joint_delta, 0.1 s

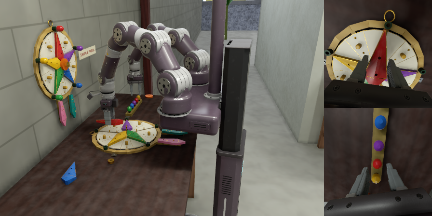R joints 26 51 20 67 1 43 40, 506 -408 87, 0 1 -100, 92 40 1, 42. L joints -24 35 32 81 -1 31 -145, 453 18 87, 1 0 -100, 19 -98 0, 46. Torso joints 781. Base. Camera -211 1077 642, 32 -87 -37, -94 -33 -2

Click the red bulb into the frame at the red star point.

R500503499497496498503500 L488524506487506481482495 B500500500
